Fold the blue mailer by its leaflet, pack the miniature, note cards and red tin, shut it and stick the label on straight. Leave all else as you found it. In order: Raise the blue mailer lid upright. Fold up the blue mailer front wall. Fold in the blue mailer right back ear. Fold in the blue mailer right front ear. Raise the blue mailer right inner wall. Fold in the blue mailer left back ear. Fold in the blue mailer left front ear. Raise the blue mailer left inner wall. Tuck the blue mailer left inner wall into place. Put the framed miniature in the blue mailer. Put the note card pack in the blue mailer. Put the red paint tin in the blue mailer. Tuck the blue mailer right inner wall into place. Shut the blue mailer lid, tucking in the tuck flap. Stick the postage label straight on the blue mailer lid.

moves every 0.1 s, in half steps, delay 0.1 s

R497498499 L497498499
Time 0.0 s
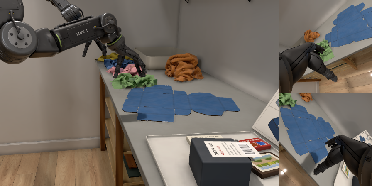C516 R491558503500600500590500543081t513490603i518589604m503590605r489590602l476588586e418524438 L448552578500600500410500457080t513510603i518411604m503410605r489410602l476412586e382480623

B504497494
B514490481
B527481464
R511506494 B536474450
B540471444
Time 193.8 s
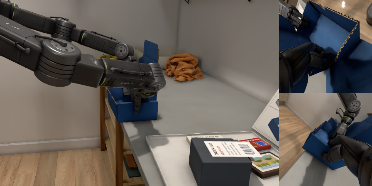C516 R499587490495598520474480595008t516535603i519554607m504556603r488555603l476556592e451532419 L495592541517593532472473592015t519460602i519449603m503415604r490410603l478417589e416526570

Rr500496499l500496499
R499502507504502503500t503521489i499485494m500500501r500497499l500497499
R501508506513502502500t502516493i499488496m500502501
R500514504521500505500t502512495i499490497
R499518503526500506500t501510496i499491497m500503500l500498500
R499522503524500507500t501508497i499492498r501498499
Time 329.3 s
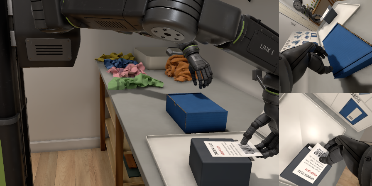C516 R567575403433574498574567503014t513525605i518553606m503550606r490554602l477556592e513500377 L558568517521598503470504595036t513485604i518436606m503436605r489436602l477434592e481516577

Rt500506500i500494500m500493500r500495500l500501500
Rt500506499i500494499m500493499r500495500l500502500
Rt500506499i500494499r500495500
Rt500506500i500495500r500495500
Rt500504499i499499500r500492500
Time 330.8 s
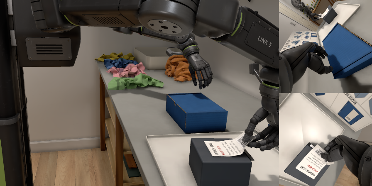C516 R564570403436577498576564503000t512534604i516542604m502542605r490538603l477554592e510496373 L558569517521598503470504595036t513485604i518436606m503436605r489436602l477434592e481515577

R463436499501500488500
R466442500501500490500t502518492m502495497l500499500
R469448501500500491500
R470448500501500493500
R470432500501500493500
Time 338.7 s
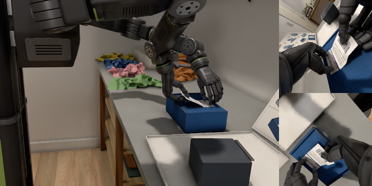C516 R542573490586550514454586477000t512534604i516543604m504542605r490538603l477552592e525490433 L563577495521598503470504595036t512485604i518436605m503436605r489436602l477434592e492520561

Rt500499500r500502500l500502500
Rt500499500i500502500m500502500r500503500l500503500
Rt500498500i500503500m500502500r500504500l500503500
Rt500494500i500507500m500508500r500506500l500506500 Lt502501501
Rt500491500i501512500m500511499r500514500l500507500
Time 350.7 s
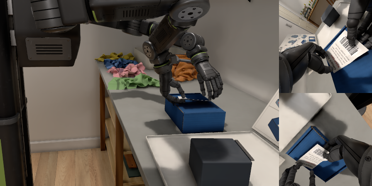C516 R540573490584550519451587488004t509538602i520552606m508555608r490558603l477563592e526492426 L561572494520598504472501596036t513485605i517437605m503436605r489436602l477434592e492515562

R497498499504500500500t503491503i498501500m496500497r500498500l500498500
Rt502493502i499499500m497498497r500496500l500496500
Rm498497498r500495500l500496500
Rm498497499l500496500
Rm498497500l500496500
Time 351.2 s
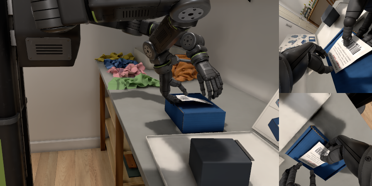C516 R540573490584550520451587489013t512528604i518552606m503553604r490553603l477559592e526492425 L561572494520598504472501596036t513485605i517437605m503436605r489436602l477434592e492515562

Rt501499500l500495500
hold
hold
Rm500500501
hold
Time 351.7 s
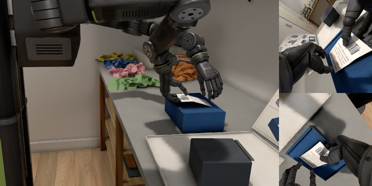C516 R540573490584550520451587489013t513527604i518552605m502551604r490552602l477554592e526492425 L561572494520598504472501596036t513485605i517437605m503436605r489436602l477434592e492515562

R502500499500498500500 L497502499
R504500498500496500500 L497504499
R505498497500492500500m501500500 L500506500
R504498498500492500500 L500506500
R502498499 L500506500
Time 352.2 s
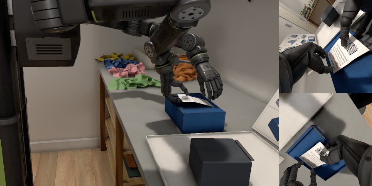C516 R541573490583550523452587487013t513527604i518552605m503552605r490553602l477554592e526492424 L562573494520598504472501596036t513485605i517437605m503436605r489436602l477434592e492516561

Rm501500500 L499506498
hold
L497502499
hold
Rm501501500
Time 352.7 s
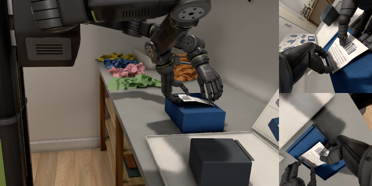C516 R541573490583550524452587487013t513527604i518552605m504552605r490553602l477554592e526492424 L562574494520598504472501596036t513485605i517437605m503436605r489436602l477434592e492517561

hold
hold
L499502498
L499508498
L501512497
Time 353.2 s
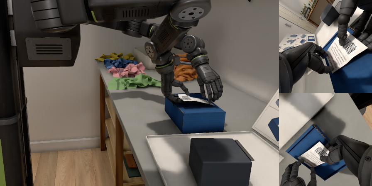C516 R541573490583550524452587487013t513527604i518552605m504553605r490553603l477554592e526492424 L562575494520598504472501596036t513485605i517437605m503436605r489436602l477434592e493517561

Rm499500501 L499512498
L498510496
L498510496
Rm499500500 L497512499
Ri499499500 L497514499i501499500
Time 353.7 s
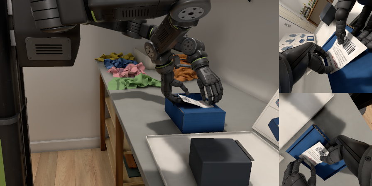C516 R541573490583550524452587487013t513527604i518553606m503552606r490553603l477554592e526492424 L562577493520598504472502596036t513486605i517438605m503436605r489436602l477434592e493518560

L500516500i501498500
Lt500499500
Ri500499499
Li501497501
Lt500498500
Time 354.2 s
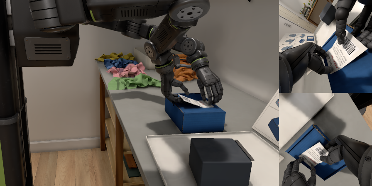C516 R541573490583550524452587487013t513527604i517551605m503552606r490553603l477554592e526492424 L562577493520598505472501596036t512486604i517438605m503436605r489436602l477434592e493519560

Ri500501500
L498514501
L498506501i501496501
L498498501t501498500
L499488498t501498500i502496501
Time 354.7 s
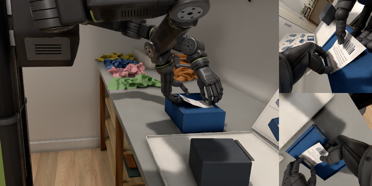C516 R541573490583550524452587487013t513527604i517552605m503552606r490553603l477554592e526492424 L562577494520598504472502596036t513485604i517437605m503436605r489436602l477434592e493519560

L499480498
L498480496t500501500i500499500
Li499502499
L496494500i499503499
hold
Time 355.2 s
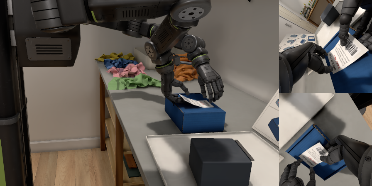C516 R541573490583550524452587487013t513527604i517552605m503552606r490553603l477554592e526492424 L562574493520598504472501596036t513485604i518436605m503436605r489436602l477434592e493517561

hold
hold
hold
L494510494
L492520493
L492522493
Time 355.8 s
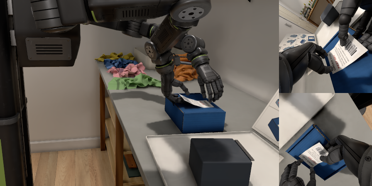C516 R541573490583550524452587487013t513527604i517552605m503552606r490553603l477554592e526492424 L562576493520598504472501596036t513485604i518436605m503436605r489436602l477434592e493518560

L494514497
L496510497
L493512499e503504496
L480512497e498500505
L466512496t501499500e492498515
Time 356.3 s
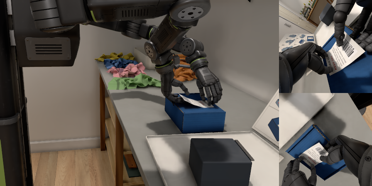C516 R541573490583550524452587487013t513527604i517552605m503552606r490553603l477554592e526492424 L561577492521598504472502596036t511485604i517437605m503436605r489436602l477434592e492518561

L460512494i501499501e491498516
L463512495t503499500
L466512496t504500500
R497500499 L471512497t504500501i502499501
R489500497 L478512498
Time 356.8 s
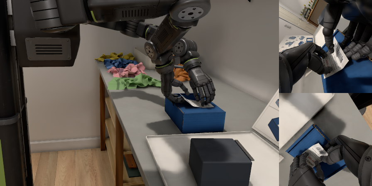C516 R541573490583550524452587487013t513527604i517552605m503552606r490553603l477554592e526492424 L554577491521598504472502596035t510484604i516436605m503436605r489436602l477434592e490517565

R477500494 Lt505501501
R467496493
R461492491 L493512499i503501500
R461488491 Lt506501500
R464488492 Li503501500
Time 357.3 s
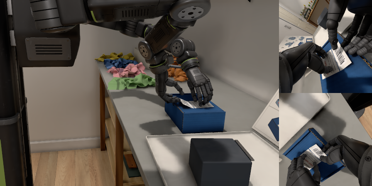C516 R534572489583550524452587487013t513527604i517552605m503552606r490553603l477554592e526492424 L553577491521598504472502596036t511484605i517436606m503436605r489436602l477434592e490517565

R475492495 Lt506501500
hold
Lt505501500i502501500
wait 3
Li501502500
hold
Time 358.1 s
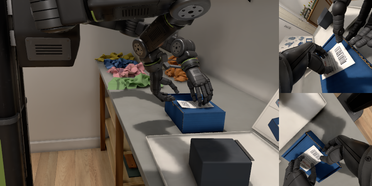C516 R531571488583550524452587487013t513527604i517552605m503552606r490553603l477554592e526491424 L553577491521598504472502596036t513485604i518436605m503436605r489436602l477434592e490517565

Lt504501501
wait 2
R476478468498516513500t500494500i500506500m501506499r500506500l500506500 L487512500i500502500
R458456434494532523500t500488500i500511500m501512499r500511500l500512500 L477512499
R454442407495542532500t500483500i500516500m500515499r500515500l500514500e487444425 L468512499
R468442399496546534500t500486500i500513500m500513500r500512500l500513500e479434414 L465512498i500501501
R494448396499550537500r500509499 L462512498
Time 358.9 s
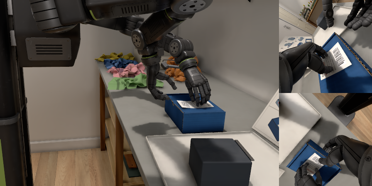C516 R525564476578561508439579495039t513514604i518565605m503565605r490565603l476567592e524483413 L549577491521598504472502596035t512485605i518437605m503436605r489436602l477434592e489516567

R518454395501552536500 L457512496
R537462400504552537500 L454512495t505501500
R546470412507552535500 L456512494i501499500
R549476426510552535500 L469512496
R552482440514552534500e472516436 Lt504500500
